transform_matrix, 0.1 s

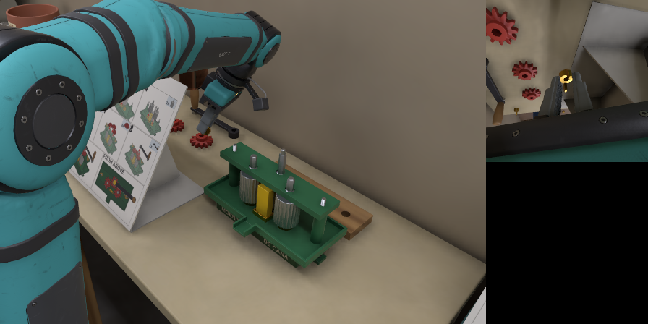R 524 367 121, -29 33 -90, -86 -50 9, 17. Base. Camera 88 -318 591, 51 64 -57, 80 -60 4
matrix: 0.424 -0.859 -0.286 0.524 -0.799 -0.504 0.328 0.367 -0.426 0.090 -0.900 0.121; gripper: 0.017
base: 0.000 0.000 0.000

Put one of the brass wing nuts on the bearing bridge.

matrix: 0.415 -0.863 -0.287 0.523 -0.801 -0.496 0.334 0.360 -0.431 0.091 -0.898 0.181; gripper: 0.000
